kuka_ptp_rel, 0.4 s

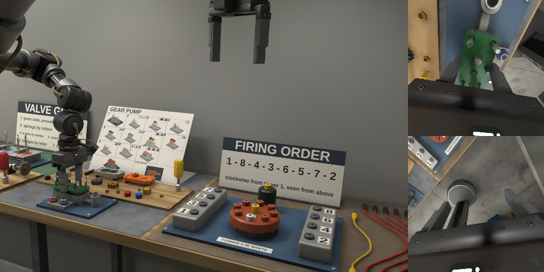R joints -30 147 39 90 -82 46 128, 499 -389 486, 0 0 -100, 0 -100 0, 110. L joints 84 38 -115 122 -68 -19 110, 388 257 55, -1 0 -100, -87 -49 1, 58. Torso joints 863. Camera 36 -891 484, 60 77 -22, 79 -61 3

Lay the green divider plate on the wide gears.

R: PTP_REL {A1 -0.05, A2 0.05, A3 -0.01, A4 -0.07, A5 0.01, A6 0.02, A7 -0.02}
L: PTP_REL {A1 -1.00, A2 -0.08, A3 -0.11, A4 -1.00, A5 0.59, A6 -0.64, A7 -0.97}
L: GRIP(47.6)
